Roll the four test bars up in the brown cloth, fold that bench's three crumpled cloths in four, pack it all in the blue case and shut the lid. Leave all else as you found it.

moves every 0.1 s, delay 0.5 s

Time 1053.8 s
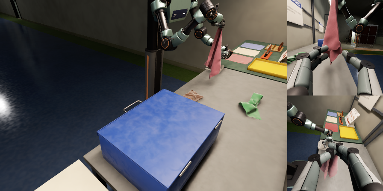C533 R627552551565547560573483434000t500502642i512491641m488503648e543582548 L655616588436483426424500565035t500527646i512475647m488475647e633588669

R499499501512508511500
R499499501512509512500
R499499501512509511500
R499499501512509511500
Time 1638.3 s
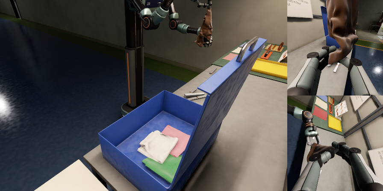C533 R596523540578556528561442445000t500501644i512500646m488507646e510549559 L611584556468515407405500532000t500501645i512495647m488499646e572569666

R495511492 L511484507506499498500
R495511492 L509482506505499498500
R495512492 L507482505505499499500
R494513491 L507480504505499498500
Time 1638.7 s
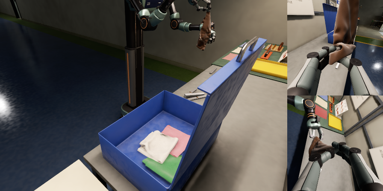C533 R595528536578556528561442445000t500501644i512500646m488507646e506551557 L616578559469523408405499532000t500500645i512495647m488499646e576569667

R493513491 L506480504505500498500
R493513492 L506480504505500498500
R494514492 L506480504505499498500i500525486
R494513492 L506480504505499498500
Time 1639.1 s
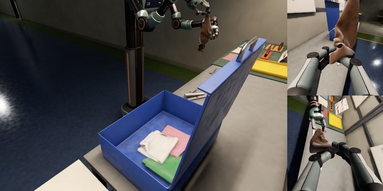C533 R593533532578556528561442445000t500501644i512500646m488507646e502552556 L621572561471531409405499530000t500500645i512495647m488499646e579567667

R494512492 L506480504505499499500
R494514491 L506479504505499499500
R494514492 L505481503505499498500
R494513492 L505480503505500498500
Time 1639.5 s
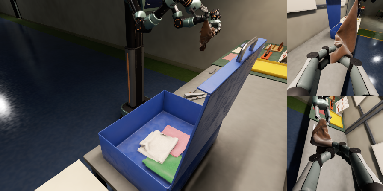C533 R590540528578556528561443445000t500501644i512500646m488507646e497554555 L624564562473538412404500529000t500500644i512495647m488499646e583565665

R493513492 L505479503505500498500
R495510494 L505484503504499499500
L502492503
R499500500
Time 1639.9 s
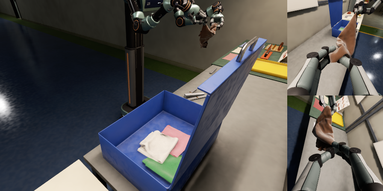C533 R588546524578556528561443445000t500501644i512500646m488507646e493555554 L626556563475545414404500528000t500499644i512494647m488498646e586561662

L500499502
hold
hold
hold
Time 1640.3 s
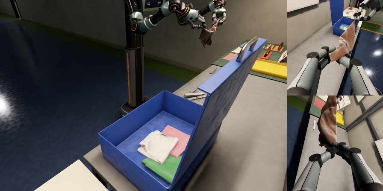C533 R587550521578556528561442445000t500501644i512500646m488507646e491555554 L628550564477550417404500527000t500499644i512494647m488498646e590558660

hold
hold
hold
hold
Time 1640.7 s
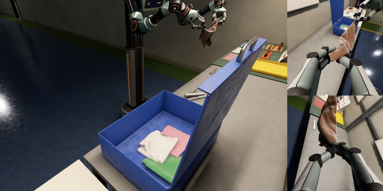C533 R587550521578556528561442445000t500501644i512500646m488507646e491555554 L629550564476550417404500527000t500499644i512494647m488498646e590558660

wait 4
R499499502
R499502502e502503500 L499502501e501502499
R499509502e502509500 L499509501e501509499
R499517501e502516500 L499517501e501516499
R500523501e501520500 L499523501e500520500
R500525501e501522501 L500525501e500521500
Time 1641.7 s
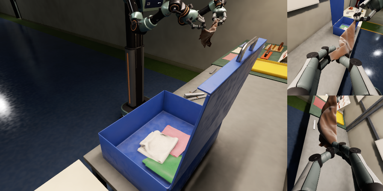C533 R587550521578556528561442445000t500501644i512500646m488507646e491555554 L629550564476550417404500527000t500499644i512494647m488498646e590558660

R499522501e501521501 L500523501e501521500
R499520501e502521499 L499520502e501521499
R499520501e502521500 L499520502e501521499
R499520501e502521500 L499520502e501521499
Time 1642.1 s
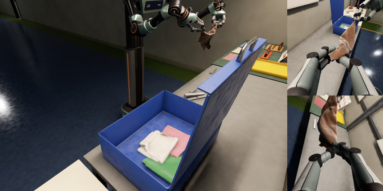C533 R587557521578556528561442445000t500501644i512500646m488508647e490561554 L628557564476550417404500527000t500499644i512493648m488498646e589564660

R499520502e502520500 L499520501e501520499
R500518501e502519499 L499518501e502519499
R500513501t500522485e503518498 L499513501e503517497
hold
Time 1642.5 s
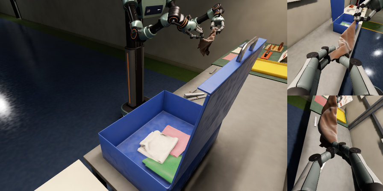C533 R587567521578556528561442445000t500501644i512500646m488508647e490571554 L628567564476550417404500527000t500499643i512493648m488498646e589574660

hold
hold
L499501502
hold
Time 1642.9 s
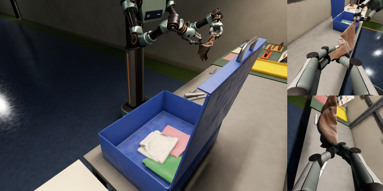C533 R587575521578556528561442445000t500501644i512500646m488507647e491579554 L628575564476550417404500527000t500499643i512493648m488498646e589582660

R499500501 L500500501
hold
R498500500 L499496501499502497500
R497499498 L499493502499504493500
